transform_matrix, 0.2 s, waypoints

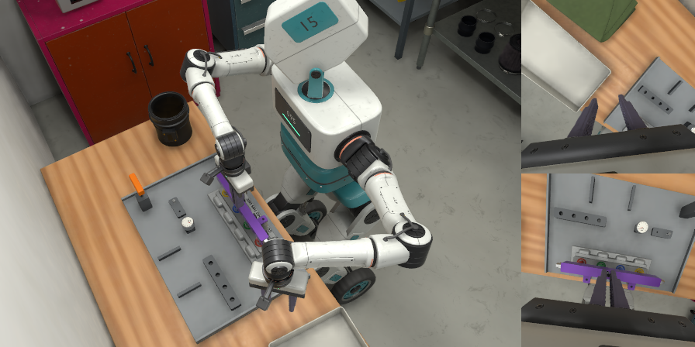R 377 86 177, 0 -1 -100, 7 -100 1, 9. L 428 427 208, 0 0 -100, 74 -67 0, 50. Base. Camera 652 873 1464, -24 -53 -81, -88 47 -5
right matrix: 0.997 0.074 0.000 0.377 0.074 -0.997 -0.005 0.086 0.000 0.005 -1.000 0.177; gripper: 0.009
left matrix: 0.672 0.741 -0.003 0.428 0.741 -0.672 0.001 0.427 -0.001 -0.003 -1.000 0.208; gripper: 0.050
base: 0.000 0.000 0.000

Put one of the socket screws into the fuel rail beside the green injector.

right matrix: 0.999 0.053 -0.002 0.328 0.053 -0.999 0.001 0.137 -0.002 -0.001 -1.000 0.167; gripper: 0.006
left matrix: 0.671 0.742 -0.001 0.428 0.742 -0.671 0.003 0.426 0.002 -0.003 -1.000 0.208
